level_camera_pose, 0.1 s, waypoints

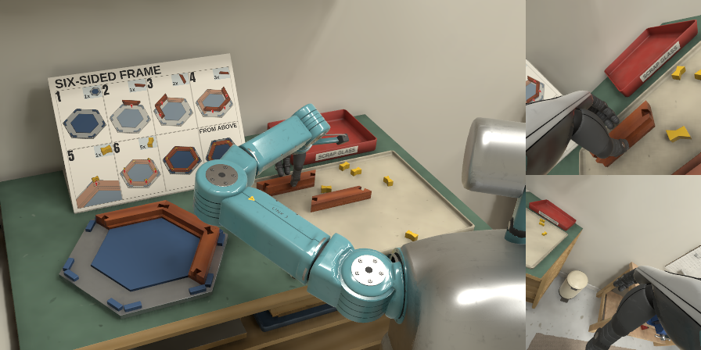R 747 591 1044, 0 100 0, -3 0 100, 96, tips 15 -12 123, 21 106 124, 4 106 125. L 84 854 1276, 0 100 0, 39 0 -92, 32, tips 15 -24 125, 21 -71 125, 4 -70 126. Base. Camera 891, 1 56 83, 100 -3 0
R687648511500600500497500600096t500500500i500500500m500500500 L521714569500600500539500408032t500500500i500500500m500500500 B500500500

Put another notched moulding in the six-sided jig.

L521715569500600500538500408011t500494500i500506500m500507500
